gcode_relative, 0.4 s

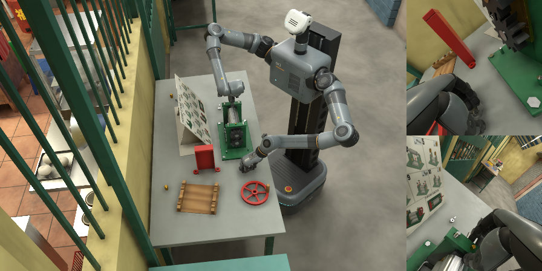R 367 -178 198, -1 0 -100, -56 -83 1, 20, tips 17 27 124, 25 63 124, 6 63 124, -14 43 57. L 522 121 16, 0 0 -100, -88 48 0, 28, tips 17 -24 123, 25 -69 125, 6 -68 125, -13 -40 66. Base. Camera 1338 971 1547, -38 -57 -73, -78 62 -9

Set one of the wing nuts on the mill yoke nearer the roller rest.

T1 G91 G1 X-0.1 Y0.0 Z-0.5 A0.0 B0.0 C0.0 S27.9
T1 M100 (thumb) -0.2 -7.5 0.6
T1 M100 (index) 0.7 7.4 0.6
T1 M100 (middle) 0.0 6.2 0.6
T1 M100 (ring) 0.0 -0.6 1.0
T2 G91 G1 X0.0 Y0.0 Z0.0 A0.0 B0.0 C0.0 S15.7
T2 M100 (thumb) 0.0 -3.7 0.0
T2 M100 (index) -0.6 6.2 0.0
T2 M100 (middle) 0.0 6.2 0.1
